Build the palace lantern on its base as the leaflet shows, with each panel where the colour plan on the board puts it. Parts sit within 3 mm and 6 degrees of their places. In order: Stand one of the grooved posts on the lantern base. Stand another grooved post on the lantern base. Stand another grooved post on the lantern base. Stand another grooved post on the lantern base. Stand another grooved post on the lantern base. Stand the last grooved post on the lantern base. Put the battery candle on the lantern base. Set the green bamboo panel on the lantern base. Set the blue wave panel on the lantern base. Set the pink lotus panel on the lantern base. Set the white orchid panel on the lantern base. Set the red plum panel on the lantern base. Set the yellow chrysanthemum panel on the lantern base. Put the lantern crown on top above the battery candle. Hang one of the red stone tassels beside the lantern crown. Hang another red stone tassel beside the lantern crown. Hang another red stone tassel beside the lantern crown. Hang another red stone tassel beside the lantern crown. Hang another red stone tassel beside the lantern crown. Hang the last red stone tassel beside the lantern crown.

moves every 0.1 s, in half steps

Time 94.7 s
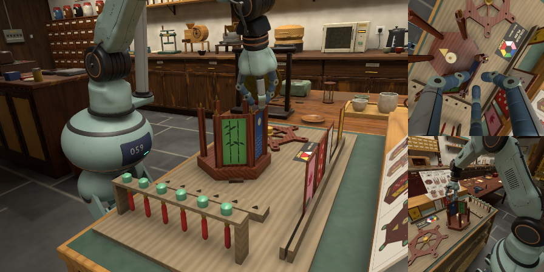C521 R533549435511596524585503447025t500478646i517510646m483510646e463454468

R515458456489500502500
R525482430479500502500
R530500412475502501500
R532508404475502503500
R533510401473500503500
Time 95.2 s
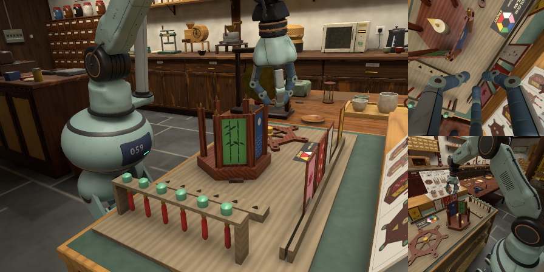C521 R540546414509599506584495446027t500478646i519511646m482511646e468459463

R532512403473500501500
R532514404471502500500
R529520408473502501500
R528530416482500500500
R526538426
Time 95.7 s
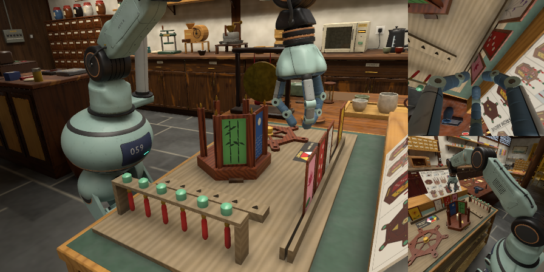C521 R548551390508599487584486448027t500479646i519511646m482511646e476474454

R520544441
R512546460
R506546479
R504544493
R500538500
